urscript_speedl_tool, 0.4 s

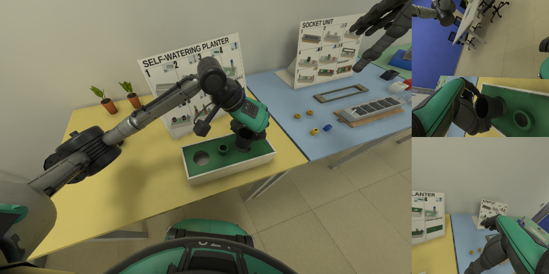R 305 116 309, -15 94 31, 35 -24 91, 96, tips 15 -12 123, 21 106 124, 4 106 125, -13 107 122, -28 104 102. L 121 335 254, 12 95 29, -91 0 41, 35, tips 14 -10 124, 14 -77 125, 6 -44 63, -10 -43 56, -22 -42 51. Base. Head 5 46. Camera 469, -1 81 59, 100 1 0

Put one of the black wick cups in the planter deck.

speedl(in_tool([0.000, 0.000, 0.000, 0.00, 0.00, 0.00]), a=5) # right
rq_move(0) # right
set_thumb([0.000, 0.000, 0.000]) # right
set_index([0.000, 0.000, 0.000]) # right
set_middle([0.000, 0.000, 0.000]) # right
set_ring([0.000, 0.000, 0.000]) # right
set_little([0.000, 0.000, 0.000]) # right
speedl(in_tool([0.030, -0.007, 0.071, 0.00, 0.00, 0.00]), a=5) # left
rq_move(201) # left
set_thumb([0.000, 0.000, 0.000]) # left
set_index([0.000, 0.000, 0.000]) # left
set_middle([0.000, 0.000, 0.000]) # left
set_ring([0.000, 0.000, 0.000]) # left
set_little([0.000, 0.000, 0.000]) # left
set_base([0.000, 0.000, 0.000])
set_head([0.00, 0.00])
